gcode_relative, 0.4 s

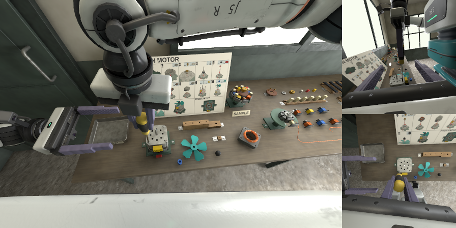R 325 72 1058, 9 8 -99, -7 -99 -8, 29. L 331 174 1037, 8 -100 -5, -100 -8 0, 112. Base. Head -1 54. Camera 143 -1 1354, 59 -1 -81, -2 -100 0

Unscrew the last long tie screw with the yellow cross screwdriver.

T1 G91 G1 X12.7 Y10.5 Z1.8 A-3.7 B4.4 C-0.2 S0.2
